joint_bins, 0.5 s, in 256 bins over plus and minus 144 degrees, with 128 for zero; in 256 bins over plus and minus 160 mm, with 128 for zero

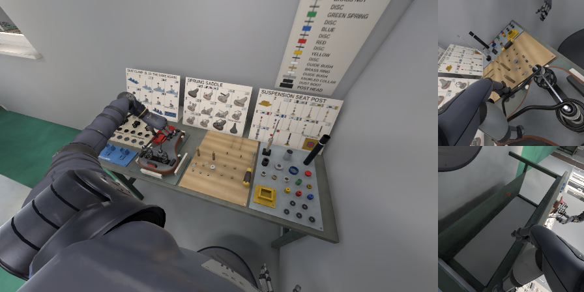R joints -50 12 -5 100 125 -31 135, 229 -164 702, 95 -2 -30, -5 98 -22, 96, tips 15 -12 123, 21 106 124, 4 106 125, -13 107 122, -28 104 102. L joints 10 64 5 64 99 -93 -98, 419 567 912, 8 0 -100, -29 96 -2, 57, tips 15 -11 124, 24 -82 125, 6 -83 125, -10 -41 65, -22 -40 59. Torso joints 739. Head 32 49. Camera 117 41 1448, 56 35 -75, 52 -85 0

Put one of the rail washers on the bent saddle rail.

128 128 128 128 128 128 128 255 128 128 128 128 128 128 128 128 128 128 128 128 128 128 128 128 130 130 130 129 126 131 151 128 128 128 128 128 128 128 128 128 128 129 128 129 129 129 128 128 128
